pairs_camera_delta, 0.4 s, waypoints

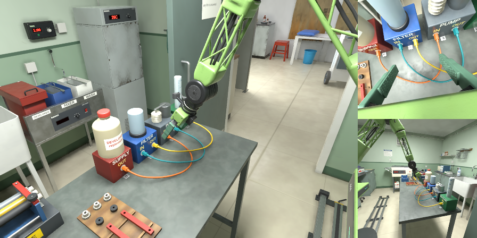R -23 46 933, -42 61 67, 57 -39 72, 104. Base. Camera 662, -2 -87 -49

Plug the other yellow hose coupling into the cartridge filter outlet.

done
